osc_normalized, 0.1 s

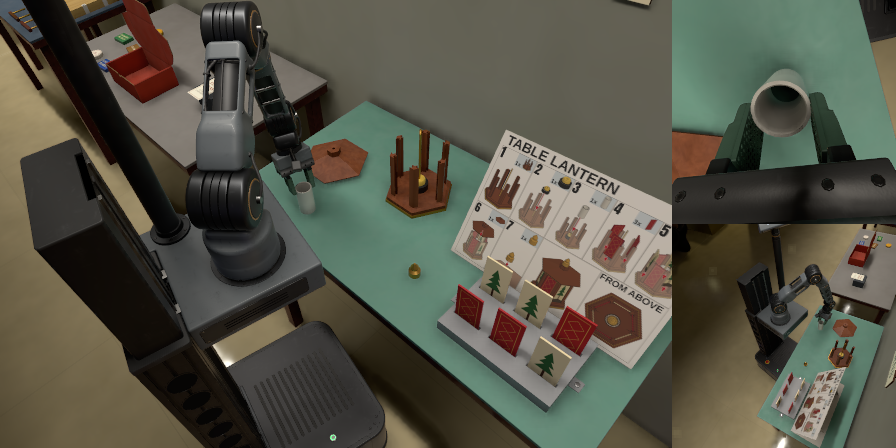R 288 248 861, -2 -34 -94, -100 4 0, 44. Base. Camera -14 -669 1754, 26 62 -74, 86 -49 -11

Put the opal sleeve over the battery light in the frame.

[0.009, -0.002, 0.062, 0.000, 0.000, 0.007, 0.12, 0.000, 0.000, 0.000]
